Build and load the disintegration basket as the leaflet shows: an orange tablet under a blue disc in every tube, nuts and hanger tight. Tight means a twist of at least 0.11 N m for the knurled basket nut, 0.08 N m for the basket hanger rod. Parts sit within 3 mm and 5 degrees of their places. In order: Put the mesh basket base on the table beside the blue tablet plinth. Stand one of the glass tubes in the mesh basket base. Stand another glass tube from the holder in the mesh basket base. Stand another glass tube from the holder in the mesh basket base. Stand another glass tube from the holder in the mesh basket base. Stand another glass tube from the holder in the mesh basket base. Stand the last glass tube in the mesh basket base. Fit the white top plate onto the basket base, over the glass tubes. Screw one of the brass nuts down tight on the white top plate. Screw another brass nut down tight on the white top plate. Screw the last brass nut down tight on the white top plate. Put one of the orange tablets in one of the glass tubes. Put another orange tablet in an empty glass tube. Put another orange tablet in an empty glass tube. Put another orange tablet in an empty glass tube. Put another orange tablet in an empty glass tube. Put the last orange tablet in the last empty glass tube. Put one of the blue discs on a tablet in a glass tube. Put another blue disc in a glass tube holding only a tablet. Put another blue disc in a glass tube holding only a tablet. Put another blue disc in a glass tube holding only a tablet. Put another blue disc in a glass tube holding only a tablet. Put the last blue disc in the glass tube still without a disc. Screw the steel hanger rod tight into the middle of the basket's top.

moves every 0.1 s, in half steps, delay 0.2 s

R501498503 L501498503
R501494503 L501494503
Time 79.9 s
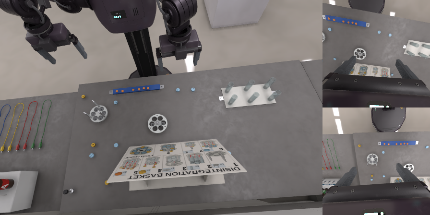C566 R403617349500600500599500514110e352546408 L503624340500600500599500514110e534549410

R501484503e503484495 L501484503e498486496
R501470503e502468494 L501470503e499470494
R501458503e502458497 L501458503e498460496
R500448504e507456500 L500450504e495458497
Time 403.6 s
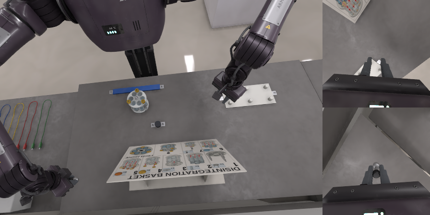C566 R391683250500600499417501555017e358576309 L549665325500600500435500576024e588576384

R569454596503420499500
R569454596502420501500e501466503
R568452595500420500500e511466498
R567452597503420499500
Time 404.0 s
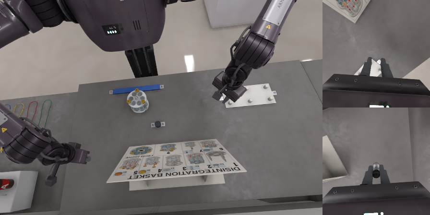C566 R407673271500600499400500496017e354569312 L549666325500600500435500576024e588576384

R567454597502420501500
R568454595500420500500e534466484
R565456591501424498500e547456482
R559460582502432501500
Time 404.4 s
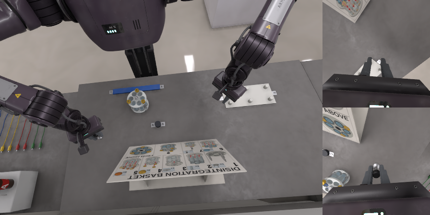C566 R422662292500600499421499439017e359561310 L549666325500600500435500576024e588575384

R541470562502450501500
R525482539503468499500
R510492518501484498500
hold
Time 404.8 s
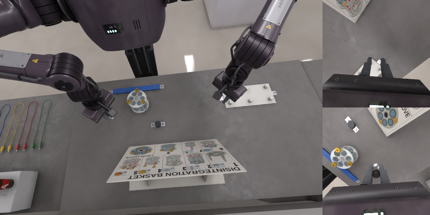C566 R434655308499600499456499410017e367555307 L550666325500600500435500576024e588575384

hold
hold
hold
B493506500
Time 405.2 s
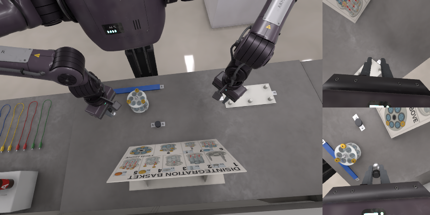C566 R434654309500600500460500408017e367555307 L549665325500600500435500576024e588575384

B482515500
R502496508 B471525500
B463531500
B459534500
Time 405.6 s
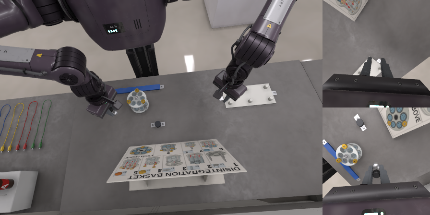C566 R436655312500600500460501408017e369555311 L551666328500600501435500576024e590576388

B462532500
B469526500
B480517500
B492506500
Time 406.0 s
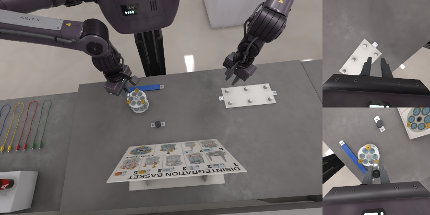C566 R449654333500600499460499408017e381555330 L564665349500600499435500576024e602576407

hold
hold
hold
hold
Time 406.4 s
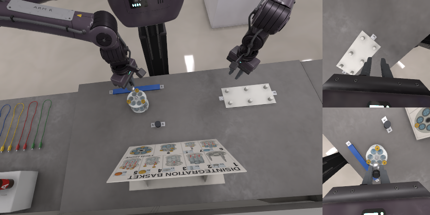C566 R452655337500600500460500408017e384555336 L567665353500600500435500576024e605575411

hold
hold
hold
hold
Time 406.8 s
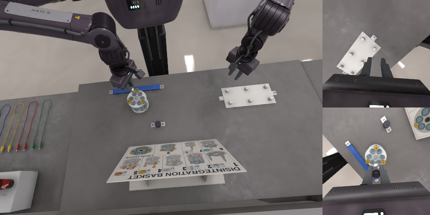C566 R452654338500600499460499408017e385555335 L567666354500600500435500576024e605576413

hold
R498506503
R500514504
R498518503
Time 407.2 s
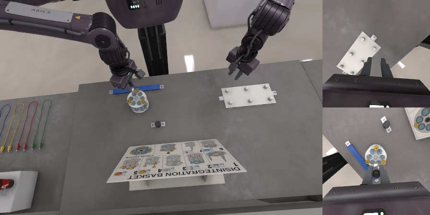C566 R452655337500600500460500408017e385555335 L567666353500600500435500576024e605575412

R497518501
R497520501
R497520501
R499518502
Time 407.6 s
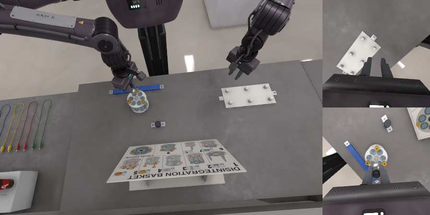C566 R452659338500600500460500408017e386558334 L567666354500600500435500576024e605575412

R498516503
hold
hold
hold
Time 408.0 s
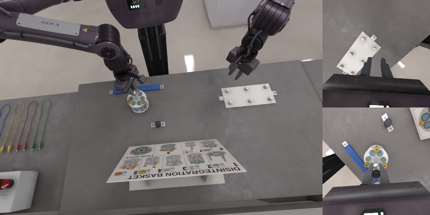C566 R452663338500600500460500408017e387560333 L567666354500600500435500576024e605575412

R498510503
R498522503
R498528503
R497530501
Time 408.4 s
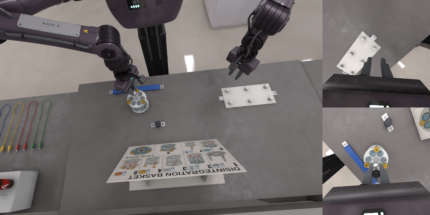C566 R452665338500600500460500408017e387562332 L567666354500600500435500576024e605575412

R497524501
R499514502
R498510503
R496510502
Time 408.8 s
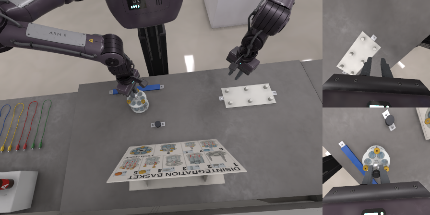C566 R452670338500600500460500408017e388564331 L567666354500600500435500576024e605575412

hold
hold
R499504502501546498500e500506500
R499504502501592498500
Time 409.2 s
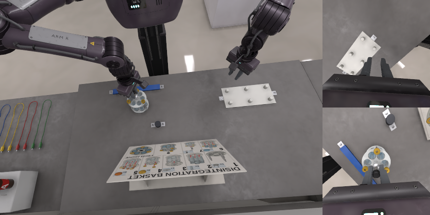C566 R452672338500600500460500408017e388566331 L567666354500600500435500576024e605575412

R499504502500606500500
R497504501502608501500
R499504502501608498500e494518501
R499504502500608500500
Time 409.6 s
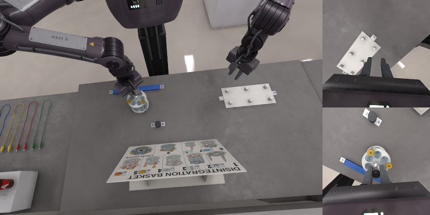C566 R452672338500600500413500451017e387569331 L567666354500600500435500576024e605576412

R498504503500608500500
R498504503500610500500
R498504503500610500500e497516501
R498504503501608498500
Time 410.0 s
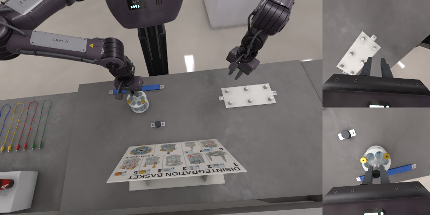C566 R452672338500600500405500531017e385573332 L567666354500600500435500576024e605576412

R498504503501608498500
R498504503500608500500
R498504503500608500500e501512498
R498504503500608500500e507492497 Le500492493
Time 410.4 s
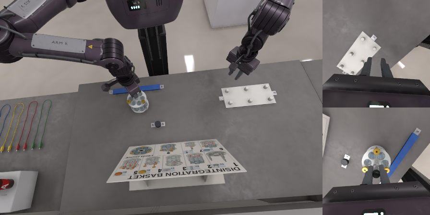C566 R452672338500600500459500591017e384577332 L567665354500600500435500576024e605576413

R498504503502608501500e507492497 Le499494494
R498504503503610499500
R499504502500608500500
R499504502500604500500e498514499
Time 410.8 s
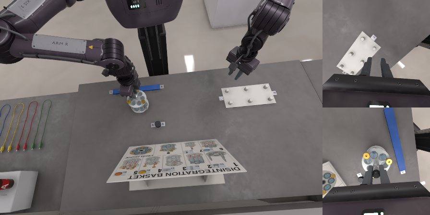C566 R452672338500600500530500595017e384575332 L567666354500600500435500576024e605575412

R499504502500590500500
R499504502500570500510
R499504502501540498506
hold
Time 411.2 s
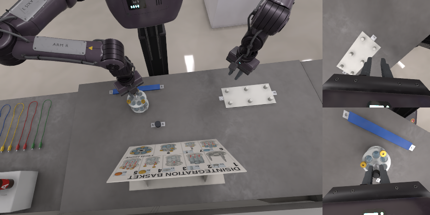C566 R452672338500600500590500543017e383579332 L567666354500600500435500576024e605575412

R499504502500502500500
hold
R498498503
hold
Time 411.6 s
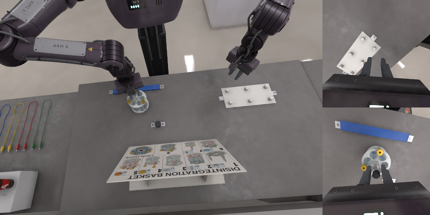C566 R452673338500600500595500532027e383580332 L567666354500600500435500576024e605575412

hold
hold
hold
R499500502500494500500
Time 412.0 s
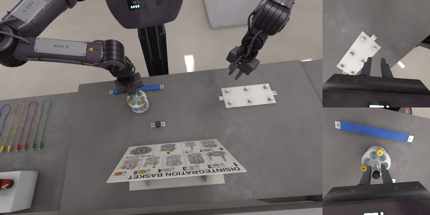C566 R452673338500600500595500532023e383580332 L567665354500600500435500576024e605575412

R499500502500454500500e505488496
R497500501500412500500
R499498502498396499500
R499498502498394499500
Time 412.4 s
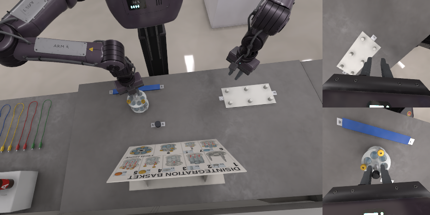C566 R452673338500600500584500555023e384578332 L567666354500600500435500576024e605575412

R496498502500394500500e507482497
R496500502500392500500
R497500501500392500500
R499498502500394500500e507482497
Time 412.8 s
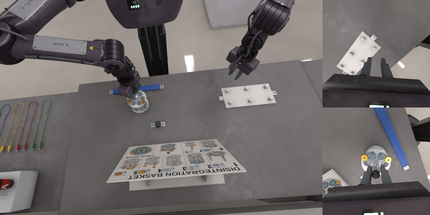C566 R452672338500600500517500599023e385575332 L567665354500600500435500576024e605575412

R500498500500394500500
R499500502500392500500
R499498502498392499500e506482499
R496498502498394499500
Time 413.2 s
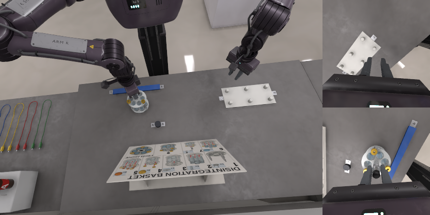C566 R452673338500600500438499579023e386571331 L567666354500600500435500576024e605575412

R496498502500394500500
R498500503500392500500e511480498
R499500502500392500500
R499498502500392500500
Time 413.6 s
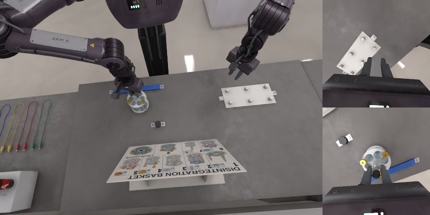C566 R452672338500600500402500518023e387569331 L567666354500600500435500576024e605575412

R497498501500394500500e510480499
R497498501501394498500
R498498503501392498500
R498500503498392499500e500502500
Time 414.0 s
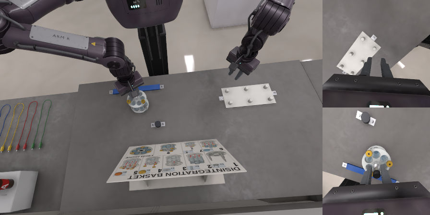C566 R452672338500600500427500432023e390563331 L567666354500600500435500576024e605575412

R499500502498392499500
R497498501500394500500
R497498501500394500500e497506501
R498500503500392500500
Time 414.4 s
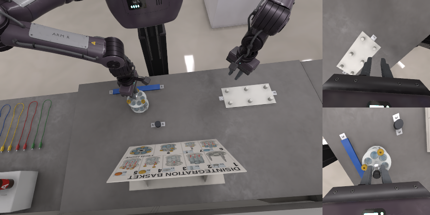C566 R452672338500600500491500400023e391562331 L567666354500600500435500576024e605575412

R496500502500392500500
R497498501500396500491
R499498502500412500500
R499498502500432500500
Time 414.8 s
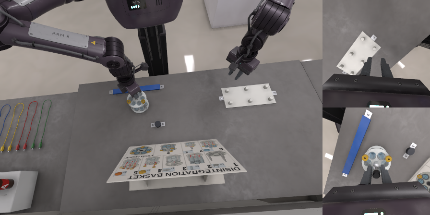C566 R452672338500600500575500434023e392561331 L567665354500600500435500576024e605575412

R499500502500462500500
R497500501500488500500
hold
R497498501500500500495
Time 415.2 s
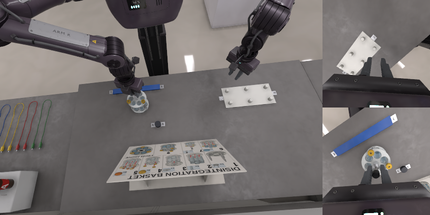C566 R452672338500600500595500469018e393559331 L567666354500600500435500576024e605575412

hold
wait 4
R499500502500550500500
R499502502500600500500e489518498
R499502502498614499500
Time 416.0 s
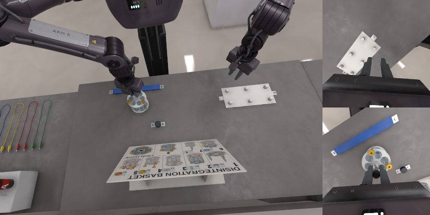C566 R452672338500600500594500465017e392560331 L567666354500600500435500576024e605575412

R497502501500614500500
R499502502500616500500e491522499
R499502502500616500500
R496502502500616500500
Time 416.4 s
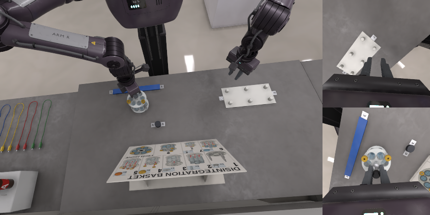C566 R452672338500600500533500406017e390565331 L567666354500600500435500576024e605575412

R498502503500616500500e490520501
R498502503500614500500
R498502503500614500500
R498502503500616500500e490518501
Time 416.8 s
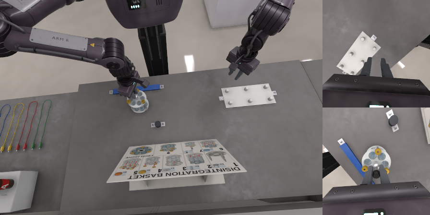C566 R452672338500600500447500415017e387569331 L567666354500600500435500576024e605575412

R498502503500616500500
R498502503500616500500
R498502503500614500500e493520503
R498502503500614500500
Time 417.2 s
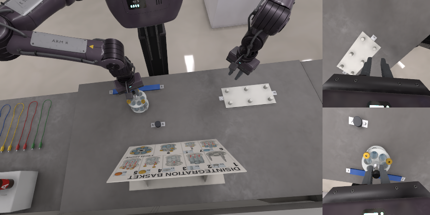C566 R452672338500600500401500489017e385573331 L567666354500600500435500576024e605575412

R498502503500616500500e500514500
R498502503500616500500
R498502503500616500500e500512500
R501502503500616500500e504496498 Le499496494
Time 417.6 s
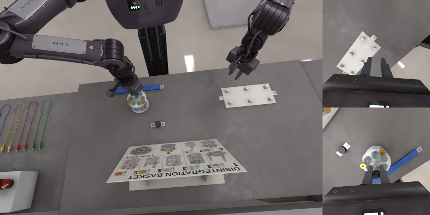C566 R452672338500600500421500562017e384576332 L567665354500600500435500576024e605576412

R501502503500614500500e504496498 Le499496494
R499502502501614498500
R499502502501616498500e500504500
R499502502500616500500e508492495
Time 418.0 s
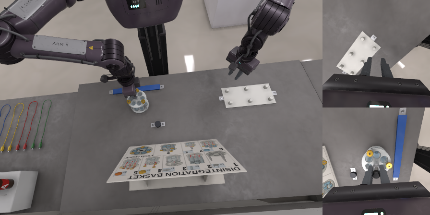C566 R452672338500600500498500600017e384576332 L567666354500600500435500576024e605575412

R499502502500612500500 Le502502497
R499502502500596500500e498510499
R499502502500572500510
R499502502500540500505
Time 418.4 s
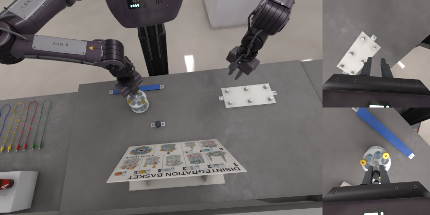C566 R452672338500600500576500565017e384577332 L567665354500600500435500576024e605575412

hold
hold
hold
hold
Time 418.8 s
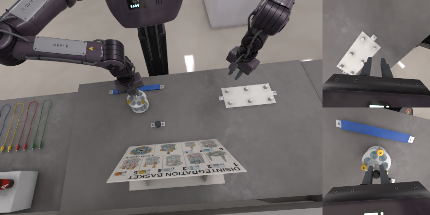C566 R452673338500600500594500534020e384578332 L567666354500600500435500576024e605575412

R498500503501492498500
R498498503501454498500
R498498503500414500500e508486495
R499498502500396500500
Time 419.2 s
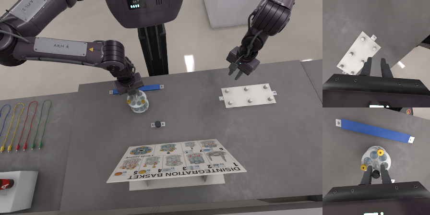C566 R452673338500600500593500537022e383578332 L567666354500600500435500576024e605575412

R499498502498392499500e509482496
R497500501498392499500
R497500501500392500500
R497498501500394500500e509480496
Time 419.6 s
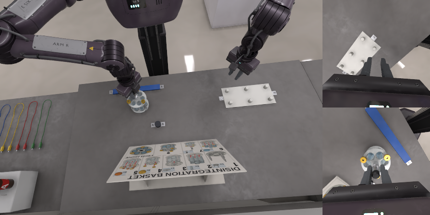C566 R452673338500600500534500594022e385574332 L567666354500600500435500576024e605575412

R497498501498394499500
R499498502498392499500
R498500503500392500500
R499498502500392500500e511480498
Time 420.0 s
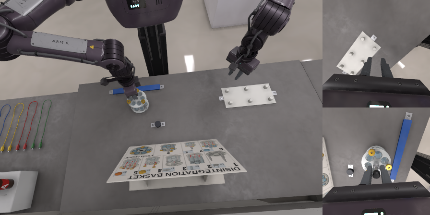C566 R452673338500600500454500589022e386571331 L567666354500600500435500576024e605575412

R497498501500392500500
R499498502500394500500
R498500503500394500500e511480498
R496500502498392499500
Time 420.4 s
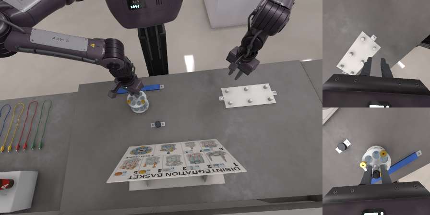C566 R452673338500600500403500525022e388567331 L567666354500600500435500576024e605576412

R499498502499392497500
R499498502500394500500
R497498501500394500500e503498499
R497500501500392500500
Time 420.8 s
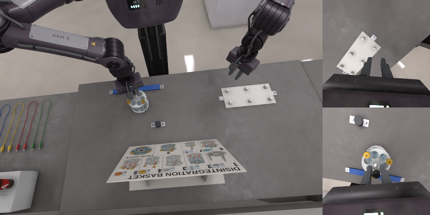C566 R452673338500600500416500446022e391563330 L567666354500600500435500576024e605575412

R496500502500392500500
R498498503500392500500e496506500
R501498503501392498500
R497500501500394500500
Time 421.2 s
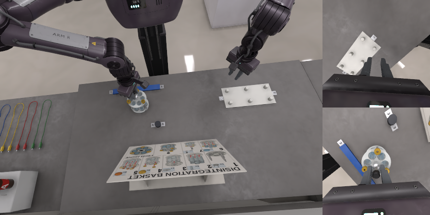C566 R452673338500600500484500401022e391563330 L567666354500600500435500576024e605575412

R497498501498394499500e502500501
R498498503500392500500
R498500503500396500491
R499500502500412500500
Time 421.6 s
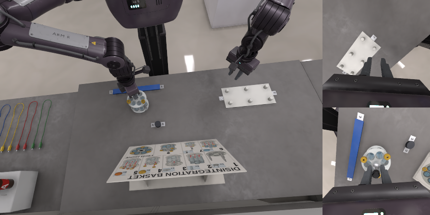C566 R452672338500600500562500421022e391562331 L567666354500600500435500576024e605576412

R497498501500432500500
R497498501500462500500
R499498502500488500500
R499498502500498500495
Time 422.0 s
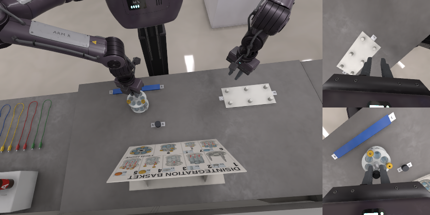C566 R452673338500600500596500471017e392560331 L567666354500600500435500576024e605576412

hold
hold
hold
R499500502500546500500
R499502502500594500500
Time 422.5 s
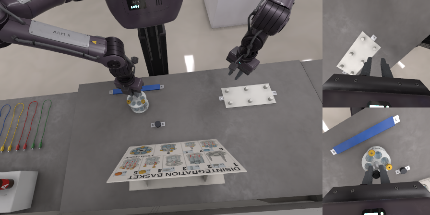C566 R452673338500600500596500473017e393560330 L567666354500600500435500576024e605576412

R497502501500606500500
R497502501500606500500
R497502501498608499500e490520501
R497502501498608499500
